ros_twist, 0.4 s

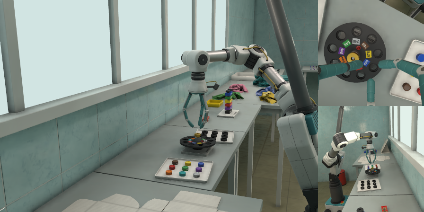R 534 -48 957, 0 0 -100, -7 100 0, 33, tips 0 -24 199, 19 11 199, -20 11 199. Base. Camera -80 1295 1361, 51 -84 -21, -86 -51 -2

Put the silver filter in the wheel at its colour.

twist: {linear: {x: -0.087, y: 0.199, z: -0.036}, angular: {x: 0.00, y: 0.00, z: 0.92}}
gripper: {position: 0.036}
thumb: {thumb_x: 0.000, thumb_y: 0.000, thumb_z: 0.000}
index: {index_x: 0.000, index_y: 0.000, index_z: 0.000}
middle: {middle_x: 0.000, middle_y: 0.000, middle_z: 0.000}
cmd_vel: {linear: {x: 0.000, y: 0.000}, angular: {z: 0.000}}
